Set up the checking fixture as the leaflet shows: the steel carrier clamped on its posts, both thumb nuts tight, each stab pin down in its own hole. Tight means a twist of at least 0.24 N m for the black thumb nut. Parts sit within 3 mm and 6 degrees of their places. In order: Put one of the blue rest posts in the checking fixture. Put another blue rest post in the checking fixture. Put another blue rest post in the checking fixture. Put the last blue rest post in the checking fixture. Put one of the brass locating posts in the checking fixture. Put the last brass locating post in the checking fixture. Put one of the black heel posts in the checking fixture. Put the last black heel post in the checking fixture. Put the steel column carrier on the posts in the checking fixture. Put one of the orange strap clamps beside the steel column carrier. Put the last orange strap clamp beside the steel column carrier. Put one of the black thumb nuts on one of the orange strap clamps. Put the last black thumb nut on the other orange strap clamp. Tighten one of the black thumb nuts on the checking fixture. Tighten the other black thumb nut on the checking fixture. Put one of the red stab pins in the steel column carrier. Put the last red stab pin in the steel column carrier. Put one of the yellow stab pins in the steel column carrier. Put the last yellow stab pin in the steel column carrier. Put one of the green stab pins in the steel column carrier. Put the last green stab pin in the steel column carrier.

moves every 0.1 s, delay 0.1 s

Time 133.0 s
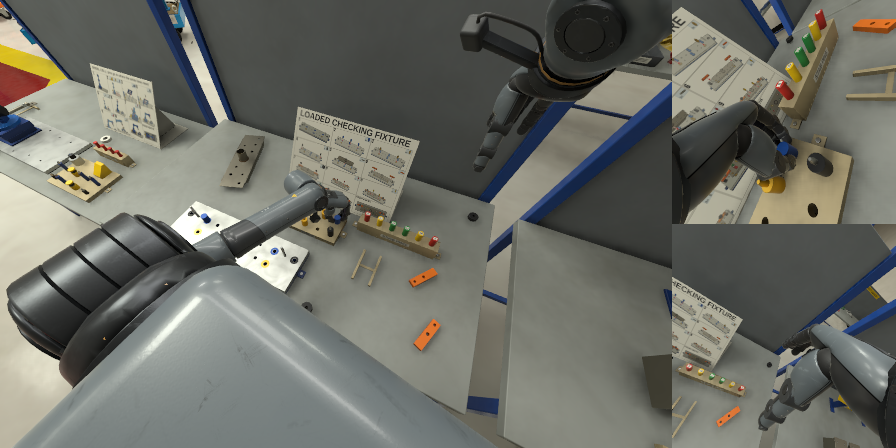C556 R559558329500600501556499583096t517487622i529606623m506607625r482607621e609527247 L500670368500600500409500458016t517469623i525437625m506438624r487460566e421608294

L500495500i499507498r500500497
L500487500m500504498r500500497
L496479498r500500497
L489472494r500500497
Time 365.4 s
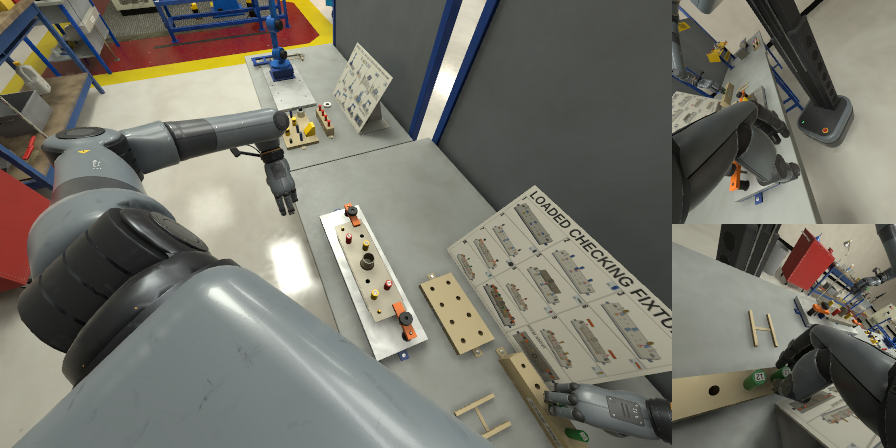C556 R619660238500600500406500535015t517531624i525562625m506561625r487540567e615549179 L458646365500600500456500590042t517483624i526424625m506424624r487460566e407563322

Rt501507498i500496498m500498498r500500499
Rt501514496i500494497m500495497r500500497
Rt502518494i499492496m500493496
Ri499492497r500500497
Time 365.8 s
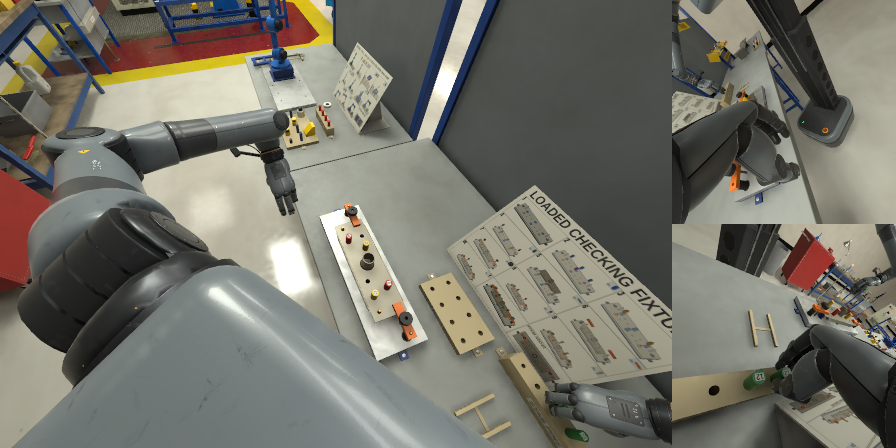C556 R619660238500600500406500535012t517532623i525560625m506559624r487540565e615549179 L458646365500600500456500590042t517483624i526424625m506424624r487460566e407563322

R500494500t502516495i499491497m500492497r500500497
R500485500r500500497
R500477501r500500497
R500472501
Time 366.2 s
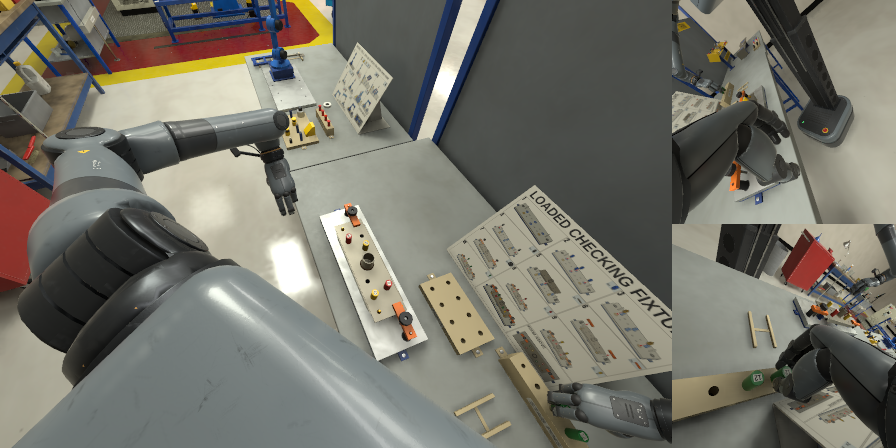C556 R619657238500600500406500535010t517533623i525560624m506559625r487540561e614547178 L458646365500600500456500590042t517483624i526424625m506424624r487460566e407563322

R499467501r500501497
R497461502500501500500
R491456511
R480455523r500501499
